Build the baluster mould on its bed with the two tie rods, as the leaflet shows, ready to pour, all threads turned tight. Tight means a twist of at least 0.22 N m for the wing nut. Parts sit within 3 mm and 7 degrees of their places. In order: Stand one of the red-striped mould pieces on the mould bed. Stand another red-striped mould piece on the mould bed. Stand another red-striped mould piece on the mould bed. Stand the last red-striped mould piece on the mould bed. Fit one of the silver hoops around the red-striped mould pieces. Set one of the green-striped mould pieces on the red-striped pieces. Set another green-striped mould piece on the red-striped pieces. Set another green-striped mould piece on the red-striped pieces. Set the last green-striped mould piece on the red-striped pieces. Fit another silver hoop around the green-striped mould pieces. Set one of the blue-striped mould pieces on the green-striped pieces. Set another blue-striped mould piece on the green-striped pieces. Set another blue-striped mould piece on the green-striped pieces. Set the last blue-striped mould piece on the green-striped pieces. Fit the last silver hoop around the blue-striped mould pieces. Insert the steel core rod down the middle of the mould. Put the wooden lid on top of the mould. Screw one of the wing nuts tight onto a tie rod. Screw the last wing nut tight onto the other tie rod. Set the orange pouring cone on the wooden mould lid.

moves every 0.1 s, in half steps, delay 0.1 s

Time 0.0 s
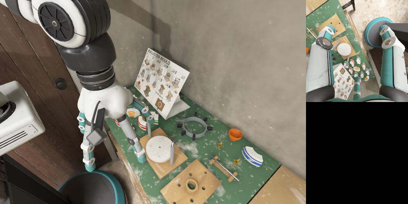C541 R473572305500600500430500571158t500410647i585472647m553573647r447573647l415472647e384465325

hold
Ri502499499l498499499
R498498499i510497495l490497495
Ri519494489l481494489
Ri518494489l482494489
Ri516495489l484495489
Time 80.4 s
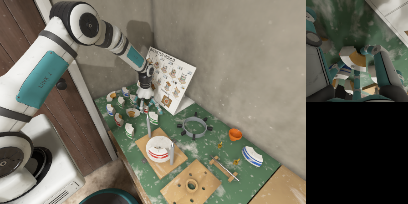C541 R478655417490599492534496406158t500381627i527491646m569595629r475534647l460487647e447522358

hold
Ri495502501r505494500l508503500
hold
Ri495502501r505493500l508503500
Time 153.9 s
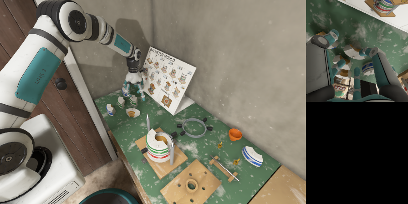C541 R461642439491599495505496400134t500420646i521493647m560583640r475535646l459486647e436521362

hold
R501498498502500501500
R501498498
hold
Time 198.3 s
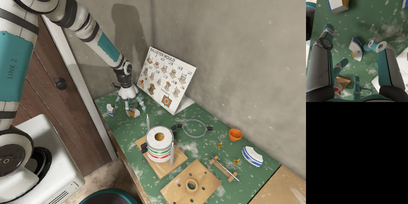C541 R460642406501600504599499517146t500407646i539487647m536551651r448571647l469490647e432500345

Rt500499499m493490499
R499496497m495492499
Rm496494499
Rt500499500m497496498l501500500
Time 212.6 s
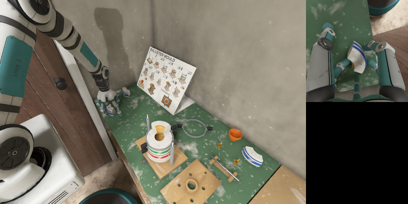C541 R424654415497600498421499561133t500405646i539487647m523532646r447572647l473491647e417509358

Ri493502500m496494500l505502501
Ri494502500m497496500l505502500
Rm497496499l505502500
Rm499498500l506502500
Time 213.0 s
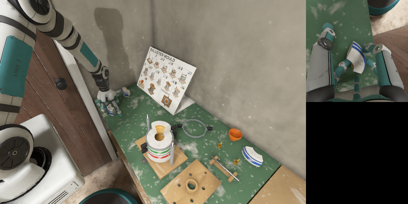C541 R424654415497600498421499561128t500405646i531490647m519526647r447572647l479493648e417508358

Ri497501499m499497499
Ri495502498m498496498l506501499
Ri493502497m497495498l508502498
Ri492502497m495494497
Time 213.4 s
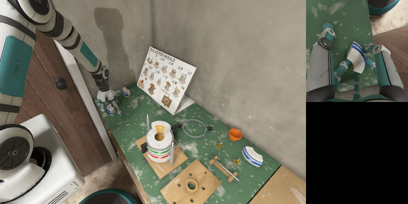C541 R424654415497600498421499561128t500405646i531490647m519526647r447572647l481494649e417508358

Ri492503496m495494497
Ri491503496m494494497
R501500496
R505492492
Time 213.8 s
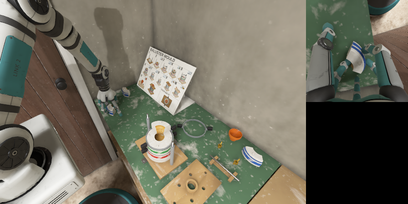C541 R424654415497600498421499561127t500405646i529491646m518525647r447572647l480494650e417508358

R513480484500504500500
R531452463501512498500
R553422441501518498500
R566406426501522498500
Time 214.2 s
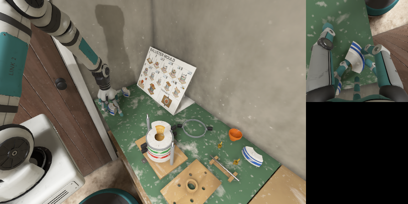C541 R428647411498600499424499565126t500405646i528491645m516524646r447572647l479493651e418504354

R572406420501526498500
R573406419499528497500
R573406419498528499500
R573406419498526499500
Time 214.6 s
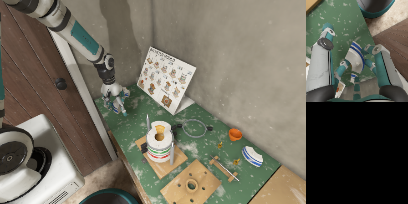C541 R444627394499600500438499578126t500405646i527491645m516524646r447572647l479493651e422490333

R575406418499526497500
R578412415499528497500
R580422411499530497500
R585448407498530496500
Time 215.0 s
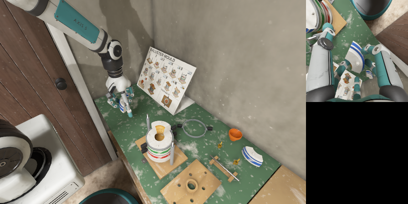C541 R460609377500600501455499589126t500405646i527491645m516524646r447572647l479493651e419481312

R588472402498532496500
R591490402499532497500
R588502407499532497500
R569524424497526498500
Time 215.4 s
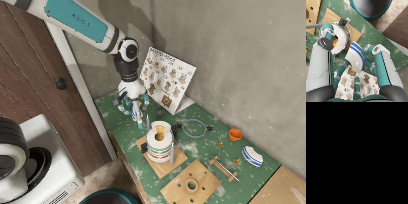C541 R478604357502600501477499597126t500405646i527491645m516524646r447572647l479493651e418479302

R551542445497518498500
R528542468
R510532488
R502516497
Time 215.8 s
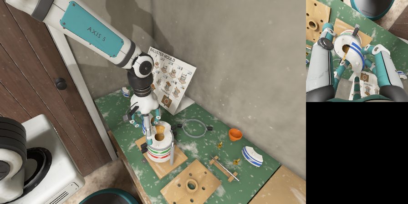C541 R487611347502600500488501599126t500405646i527491645m516524646r447572647l479493651e424480303

hold
R498498499500502500500
hold
hold
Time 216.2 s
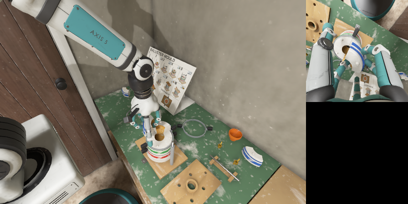C541 R487613347502600499488501599126t500405646i527491645m516524646r447572647l479493651e425481304

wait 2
R499500497499500490500
R497506498500500481500
R497514498500500486500
R497524498
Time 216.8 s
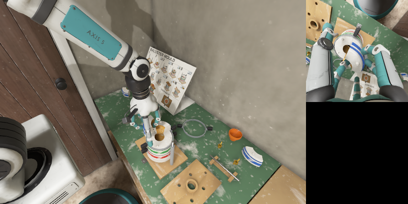C541 R487614347509600499488502599126t500405646i527491645m516524646r447572647l479493651e423480304

R499532497
R501532498
R501528498
R499524497
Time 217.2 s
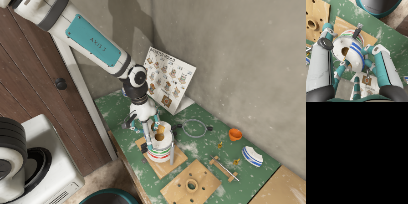C541 R487620347511599499489503599126t500405646i527491645m516524646r447572647l479493651e427481307

R502518497
R504514498
R504508498
R502506497
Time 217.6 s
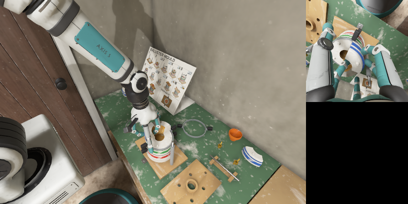C541 R488625347511599499489503599126t500405646i527491645m516524646r447572647l479493651e430483309

hold
hold
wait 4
Rt500491495i506498499m504505500r500501499l497499500
Rt500487492i505498499m503504499l495498500
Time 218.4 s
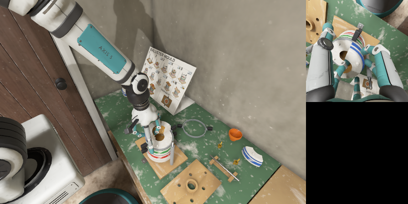C541 R488626347511599499489503599126t500405646i527491645m516524646r447572647l479493651e431483310

Ri505498499m503504499r500500499l495498500
Rt500494496i508497500m504506500r501498500l495499499
Ri508497502m505507501l496499499
Ri506498502m504505501r502497500l496499499
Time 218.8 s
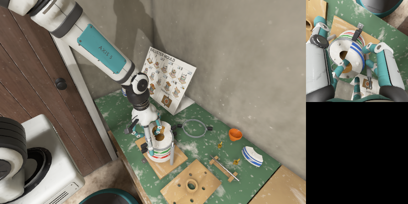C541 R488626347511599499489503599138t500393638i533489644m520529645r448572646l474491651e431483310

Rr502497500l498499499
Rm501500501l500500498
hold
Rl501500498
hold
Rl501500499
hold
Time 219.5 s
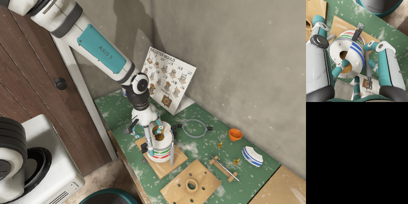C541 R488626347511599499489503599139t500392637i539487646m524533647r450568646l473491647e431483310

R498490499
R497478501
R492452516502496501500
R484428535502492501500
R472426565501486503500
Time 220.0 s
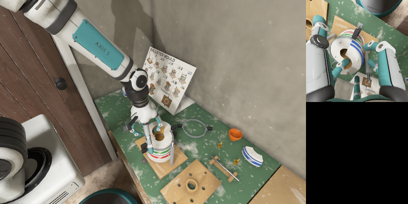C541 R487621348511599499487502599139t500392637i539487646m524533647r450568646l473491647e428482307

R460438593499482504500
R456462610499478504500
R453484615501476506500
R453498615501474506500
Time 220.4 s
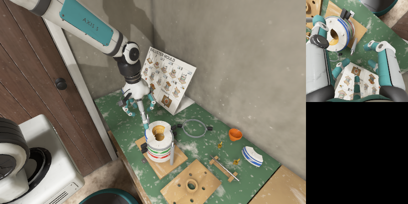C541 R480608367509600500475502597139t500392637i539487646m524533647r450568646l473491647e422481308

R453500615501476506500
R453500615501476506500
R453500615501476506500
R453500615499476504500
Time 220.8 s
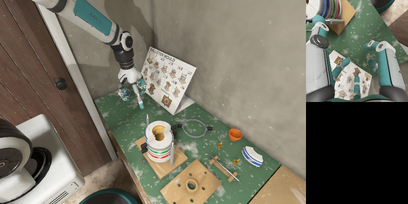C541 R470607392505600501458502591139t500392637i539487646m524533647r450568646l473491647e424484320

R453504615499476504500
R454518613501476506500
R455536609501476506500
R456558603499478504500
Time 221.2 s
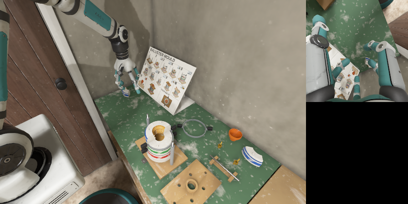C541 R459609417502600500442501582139t500392637i539487646m524533647r450568646l473491647e426492337

R460576598501478503500
R462586595501480503500
R463588593501480503500
R463586588501482503500
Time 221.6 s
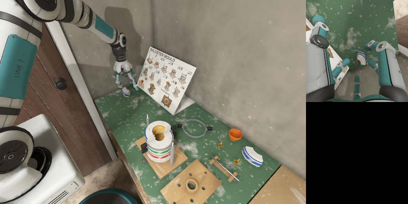C541 R450624439499600499430500571139t500392637i539487646m524533647r450568646l473491647e426508356

R466578581501484503500
R478554555501488503500
R489528528502492501500
R497508508
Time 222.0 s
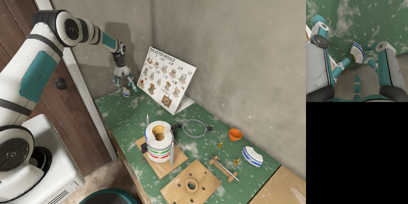C541 R443641456498600497422500562139t500392637i539487646m524533647r450568646l473491647e425529370

R500500500
hold
hold
hold
Rr503496501
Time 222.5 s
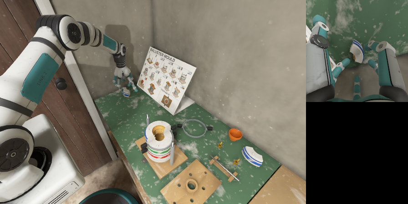C541 R442642458498600498421499561139t500392637i539487646m524533647r450568646l473491647e425531371

Rr508489503
Rr508489503
Rr508489502
Rr506491501
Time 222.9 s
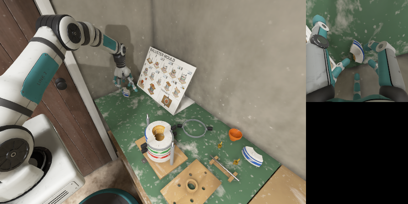C541 R443642458498600498421499561131t500392637i539487646m524533647r457559649l473491647e425531371

Rr505493500
Rr504494500
Rr503496499
Rr503496499
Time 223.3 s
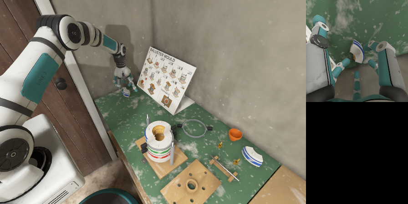C541 R443642458498600498421499561124t500392637i539487646m524533647r464550649l473491647e425531371

Rr503497499
Rr503497499
Rr503497499
R499498497r502497499
R497500501
R497504505
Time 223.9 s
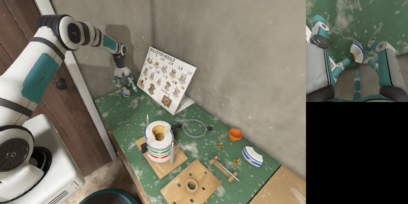C541 R442642458498600498421499561119t500392637i539487646m524533647r468544647l473491647e425531371

R496516507
R494526506
R494532506
R496534502
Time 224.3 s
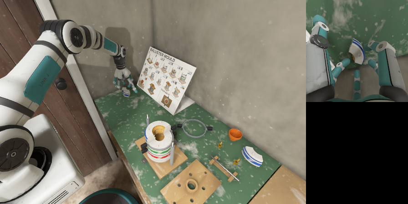C541 R441646460498600498421499561119t500392637i539487646m524533647r469544647l473491647e425534373

R497532501
R499528497
R499518497
R499510497
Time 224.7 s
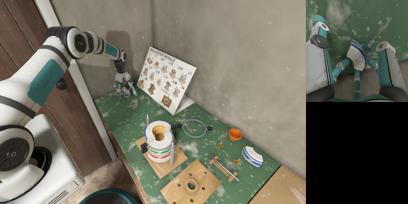C541 R441653460498600498421499561119t500392637i539487646m524533647r469544647l473491647e425539374

hold
hold
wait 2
Ri494502501m496494500l505502501
hold
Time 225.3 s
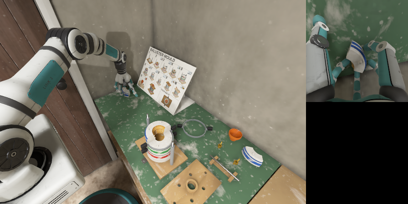C541 R441654460498600498421499561119t500392637i539487646m524533647r469544647l473491647e425540375

Ri494502501m496494500l505502501
Ri494502500m497496500l505502500
Rm498497500l506502500
Rl506502499
